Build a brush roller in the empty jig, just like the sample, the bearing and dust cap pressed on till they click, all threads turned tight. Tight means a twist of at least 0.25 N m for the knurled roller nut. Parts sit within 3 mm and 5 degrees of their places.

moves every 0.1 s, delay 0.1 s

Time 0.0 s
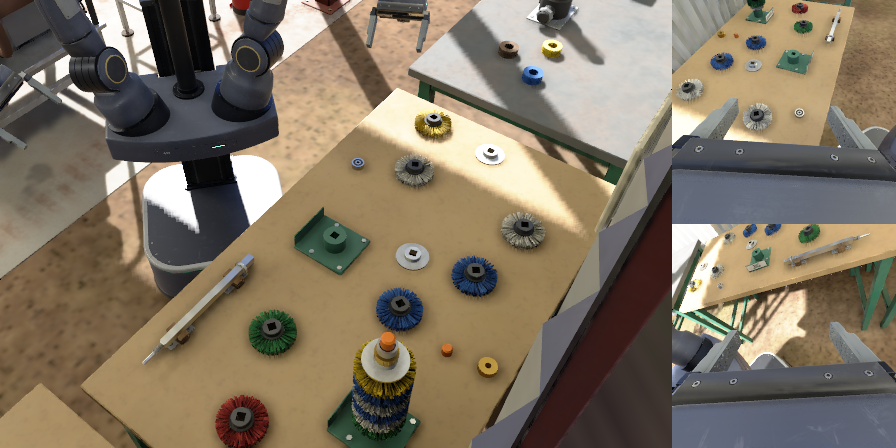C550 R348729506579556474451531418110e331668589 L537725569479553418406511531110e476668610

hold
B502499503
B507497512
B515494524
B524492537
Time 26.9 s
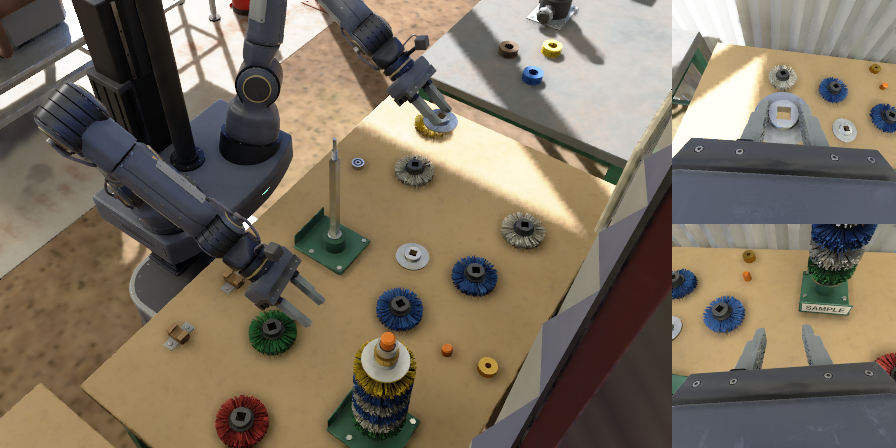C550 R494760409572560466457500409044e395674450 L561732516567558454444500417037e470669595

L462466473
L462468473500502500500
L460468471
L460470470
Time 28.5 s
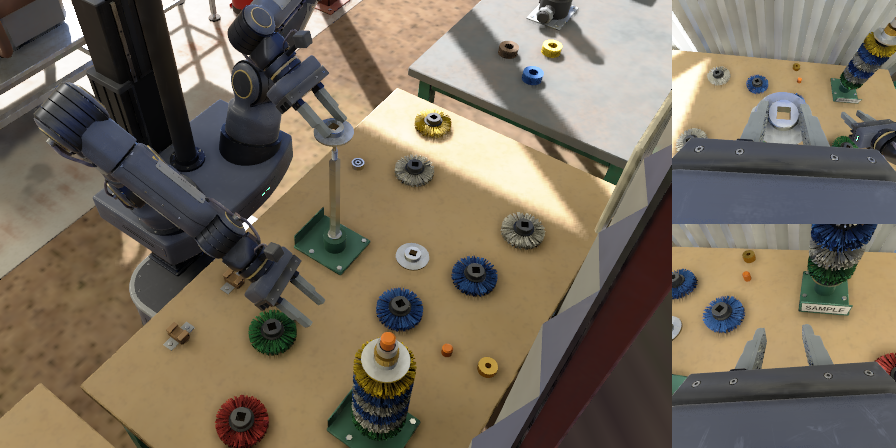C550 R494760409572560466458500409044e395674450 L504702473565558451440500420037e492673575

hold
L500505501
L501514502
L501524502
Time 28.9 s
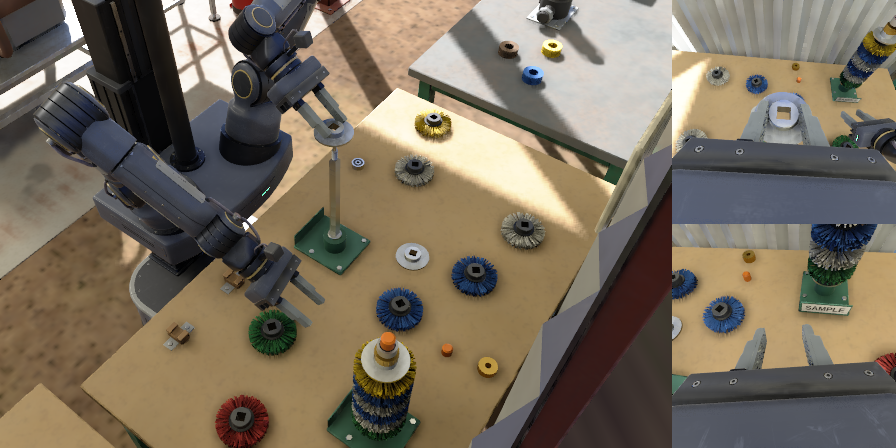C550 R494760409572560466458500409044e395674450 L504703473565558451440500420037e492673575

L501531502
L500533501
L499528501
L498523501
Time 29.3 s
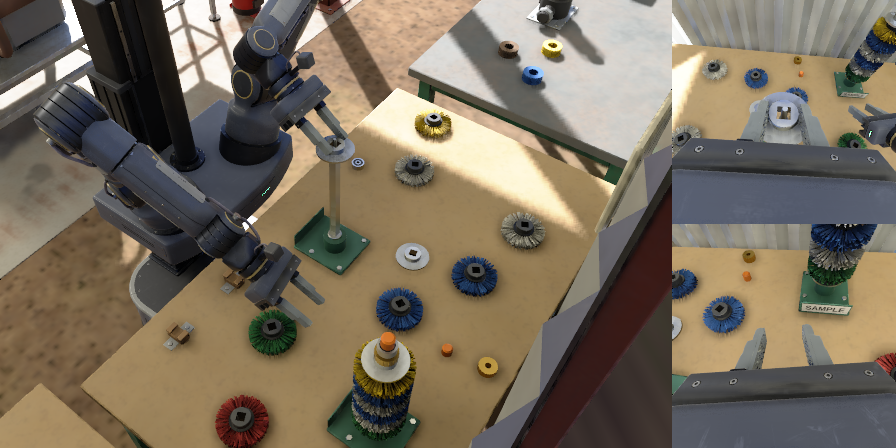C550 R494760409572560466458500409044e395674450 L504715473565558451440500420037e493673575

L499522501
L500530501
L499540501e513507484
L499548501e517510478
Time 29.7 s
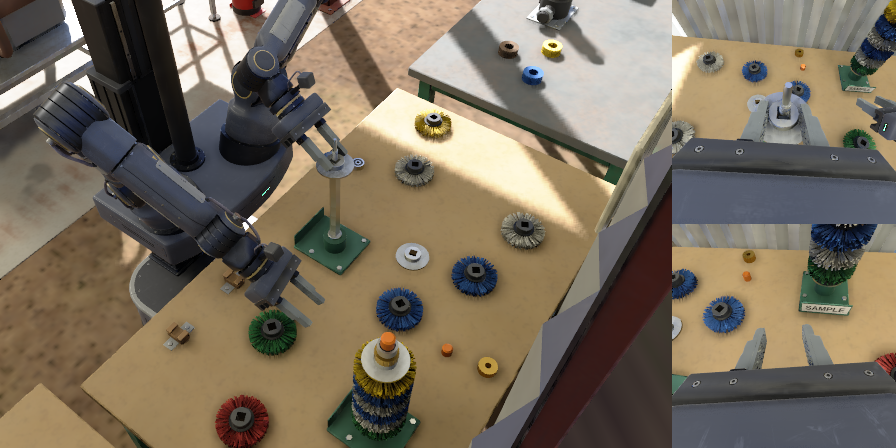C550 R494760409572560466458500409044e395674450 L504726473565558451440500420037e495674572

L500551501
L499552501
L499555502
L499554501
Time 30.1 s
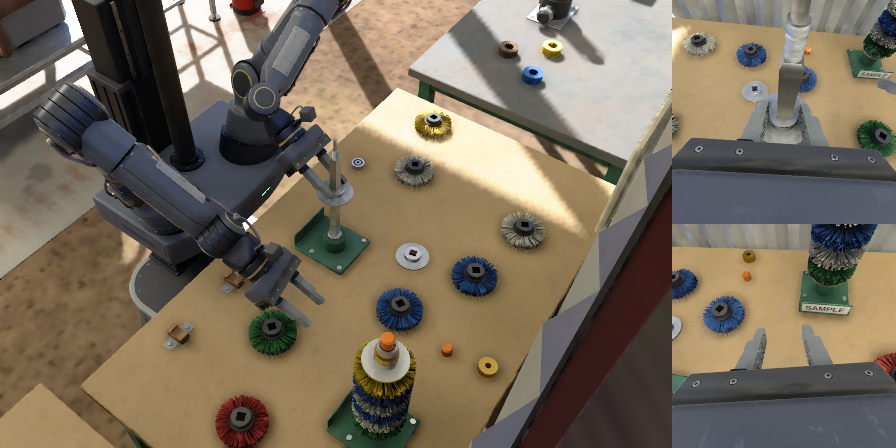C550 R494760409572560466458500409044e395674450 L504747473565558451440500420037e502679562

L500552501e520526462
L499546501
L499535501
L499526501
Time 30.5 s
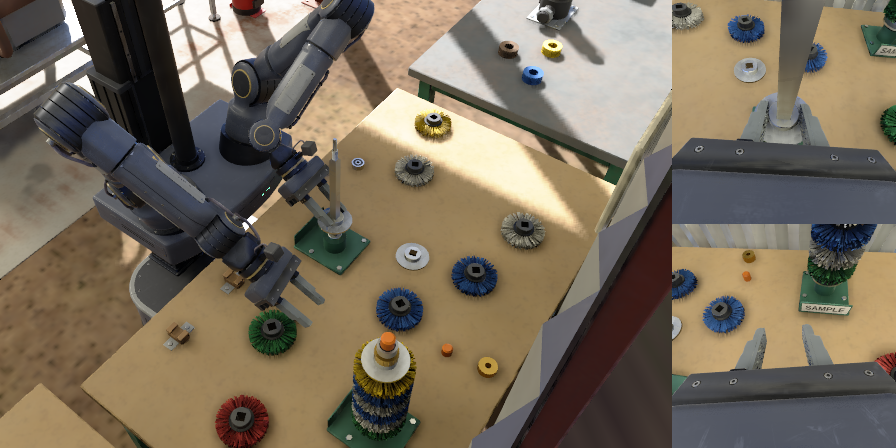C550 R494760409572560466457500409044e395674450 L504769473565558451440500420037e510688547

L500518501500500500518
L500509501
L499503501
hold
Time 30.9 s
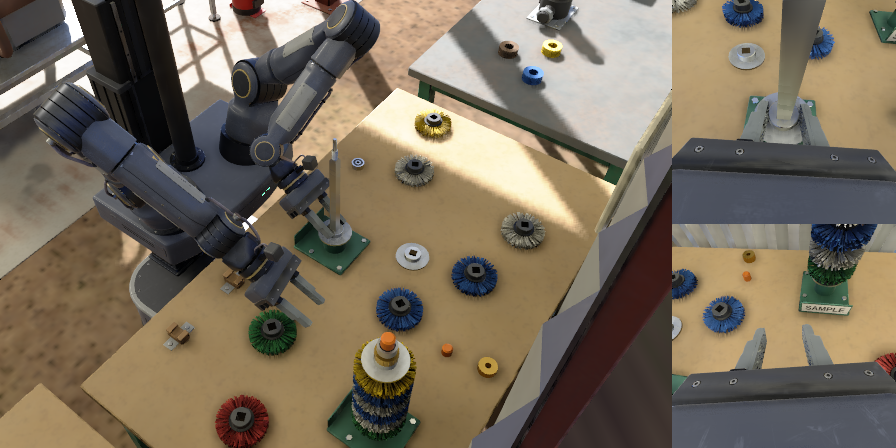C550 R494760409572560466458500409044e395674450 L504777473565558451440500420037e512693541

hold
hold
hold
hold
R496502503500503500511 L494494506
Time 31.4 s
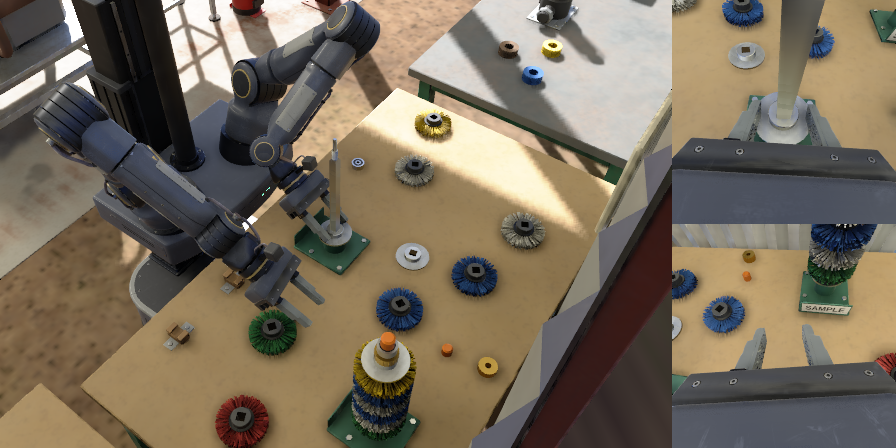C550 R494760409572560466458500409044e395674450 L504777473565558451440500420055e512693541

R491505504500507500500 L488488512
R484509507500511500500e501497505 L485483521500501500500
R479513509500515500500e501498504 L487483527500502500500
R474516510501518501500 L496487529500504500500
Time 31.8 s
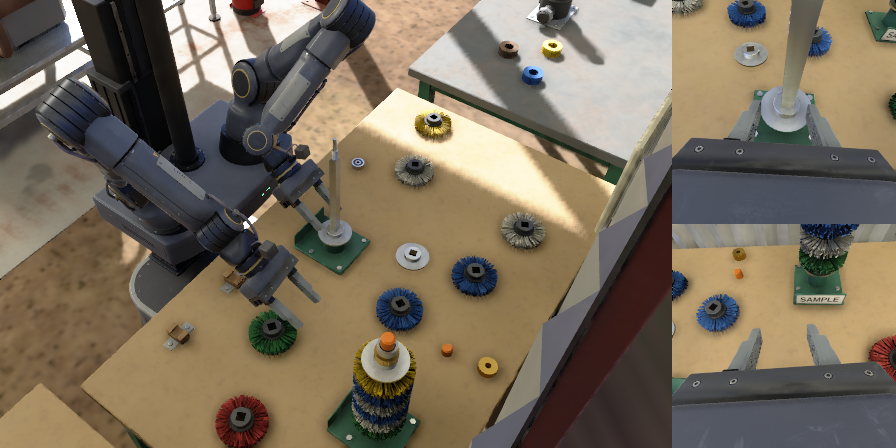C550 R489763411568560458448500415055e396673452 L500772479565558450439500421055e509689544

R473516511501519501500 L507493524500506500500
R473516511500519501500 L524497516501507500500
R473517511500519501500 L536498507501509501500
R474517511500518501500 L547497501501511501500
